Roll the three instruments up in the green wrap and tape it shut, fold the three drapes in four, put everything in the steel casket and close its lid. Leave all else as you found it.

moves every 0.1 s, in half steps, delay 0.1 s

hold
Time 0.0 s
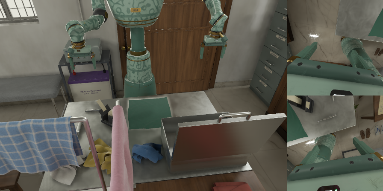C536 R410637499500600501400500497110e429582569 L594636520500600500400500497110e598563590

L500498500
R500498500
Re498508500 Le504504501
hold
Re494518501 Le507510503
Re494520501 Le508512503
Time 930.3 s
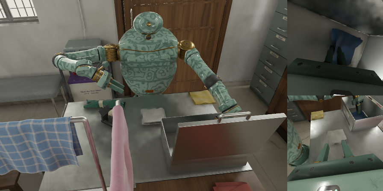C536 R466650463582557494503486401040e371631517 L564693397461587470410457492012e591657485

hold
hold
L507492503
L513486504
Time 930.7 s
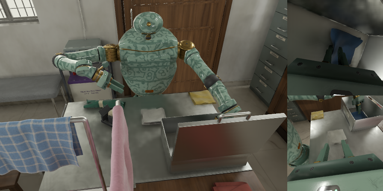C536 R466650463582557494503486401040e371631517 L564692397462588471410458491018e590656484

L515484504
L512484502500500500503
L511482505
L511478506
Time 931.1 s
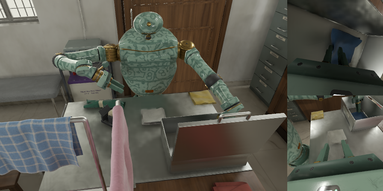C536 R466650463582557494503486401040e371631517 L567689397462588471410458491022e591655484

L511476506
L511472506500500500503
L509460507
L507448509500500500504
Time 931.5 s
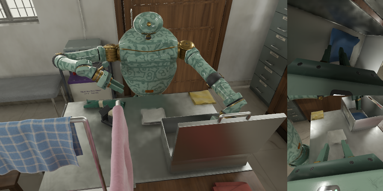C536 R466650463582557494503486401040e371631517 L569685398462588471410458491025e593653485

L506442511
L506442511
L504444516500502502500
L505444520501502504504
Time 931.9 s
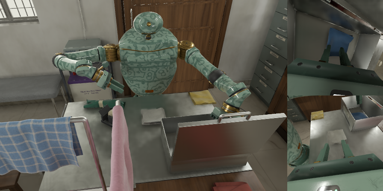C536 R466650463582557494503486401040e371631517 L570673400462588471410458491028e595648485

L507446521501500504500
L505446521
L503446522501500504500
L505450520
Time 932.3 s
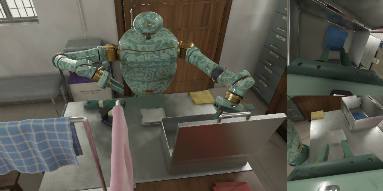C536 R466650463582557494503486401040e371631517 L572661404460587471410456492032e599644486

L504468512
hold
hold
hold
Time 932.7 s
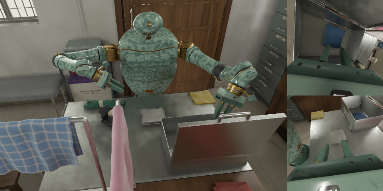C536 R466650463582557494503486401040e371631517 L572654407459586471411455492032e600641486

L512498529497500508503
L526498555496500517500
L536498566497498519500
L534498566497500519500
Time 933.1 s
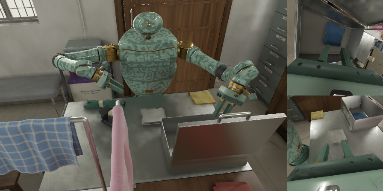C536 R466650463582557494503486401040e371631517 L574654411456584470413452492036e607645491

L532498564499500520500
L532498564499500520500
L534496564497500521500
L534500564497500519500
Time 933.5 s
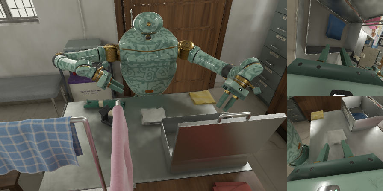C536 R466650463582557494503486401040e371631517 L582654426444575467422438492035e620651505

L531514562499502518500
L531528560499502520500
L531534558499502520500e530526579
L531536558499502518500e525522577
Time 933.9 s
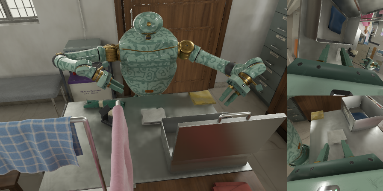C536 R466650463582557494503486401040e371631517 L588655438435567465430429494035e630656521

L528536557499500518500e524514579
L528536557499502518500e517514578
L528534557499502518500
L528534557499502518503
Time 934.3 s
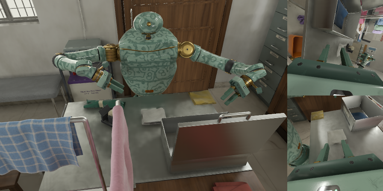C536 R466650463582557494503486401040e371631517 L596664451425555464442419495035e635660538

L528536557499502518500
L529536558498502516500
L526536567499502510500
L519538574e481542561
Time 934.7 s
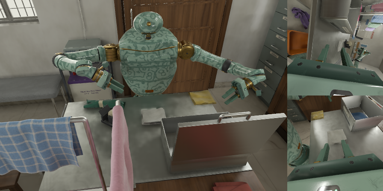C536 R466650463582557494503486401040e371631517 L602672463418544463454412497038e634667552

L515538577e477540562
L515538577
L515538579
L515536577
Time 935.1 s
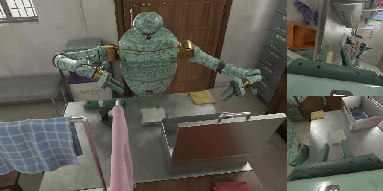C536 R466650463582557494503486401040e371631517 L606680480418543463455411497038e629675565

L509530565
L504522552
L500520544
L500520544
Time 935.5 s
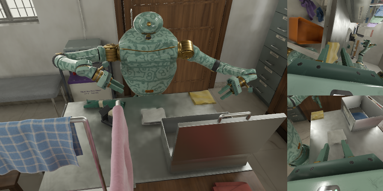C536 R466650463582557494503486401040e371631517 L608686492418543463455411497038e624679577

L500518544e478510531
L502516540
L501510524500500502500
hold
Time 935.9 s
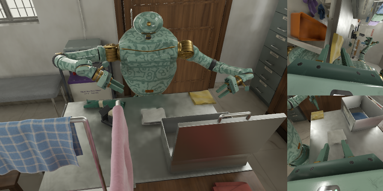C536 R466650463582557494503486401040e371631517 L609690503418543464454411497038e620680584

hold
hold
L496506503
L493514505502502500500
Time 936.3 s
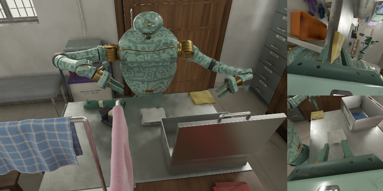C536 R466650463582557494503486401040e371631517 L609691504417543464455411497038e619681585

L493516505
L493514505
L490510503500500498500
L488508502
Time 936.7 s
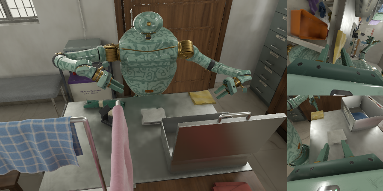C536 R466650463582557494503486401040e371631517 L607694504417543465455411496038e618682586

L486508502
L486508502
hold
hold
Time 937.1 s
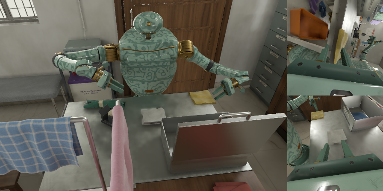C536 R466650463582557494503486401040e371631517 L604696505417544465454411497038e616683587

hold
L496500503
L492500501
L490500501
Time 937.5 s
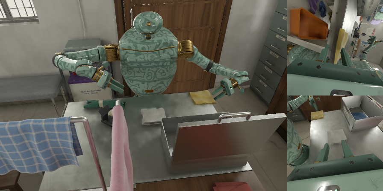C536 R466650463582557494503486401040e371631517 L604696505417544465454411497038e615684587

L490498501
L488498504
L488498504
L488500502
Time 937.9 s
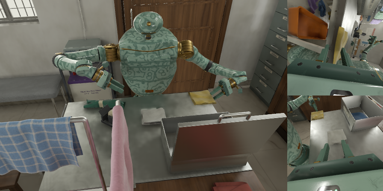C536 R466650463582557494503486401040e371631517 L601696505417544465454411497038e614684588

L488500502
L488498502e490510501
L490498503500498502500
L490498501
